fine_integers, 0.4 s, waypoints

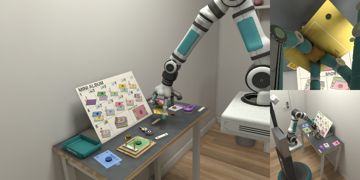R 537 39 892, 34 2 -94, 84 44 31, 23, tips 0 -22 132, 97 -31 142, 10 14 133, -11 16 132, -91 -29 144. Base. Camera -28 1002 1339, 58 -76 -29, -81 -58 -7
53737,3943,89171,14995,24180,2867,2294,0,-2183,13245,9696,-3142,14202,1032,1351,13257,-1109,1613,13204,-9087,-2934,14403,0,0,0

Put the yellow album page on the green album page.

50551,15206,89171,20739,21939,2974,868,0,-1675,12932,9981,-3247,14001,902,878,12953,-945,1252,13025,-8931,-2895,14522,-60,24,2
